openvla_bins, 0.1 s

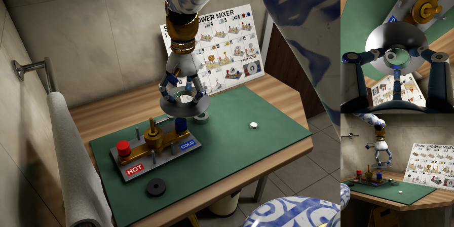R 41 -48 696, 6 75 66, -66 -46 59, 58, tips 0 -37 142, 32 18 141, -32 18 141. Camera 566, -6 -77 -64

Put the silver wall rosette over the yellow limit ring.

111 131 116 133 126 128 77 128 128 128 128 128 128 128 128 128
